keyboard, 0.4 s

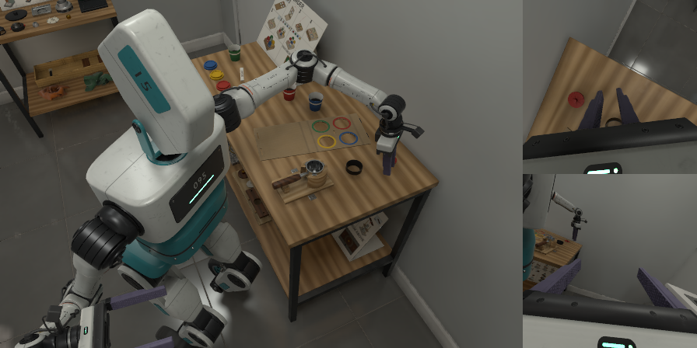R -243 824 300, 95 7 31, 32 -29 -90, 128. L 391 1021 865, 16 99 -5, -49 3 -87, 30. Base. Camera 1104, -3 77 64, 100 4 0

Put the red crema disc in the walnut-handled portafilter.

L> d32 f11 w82 i3 e8 j7
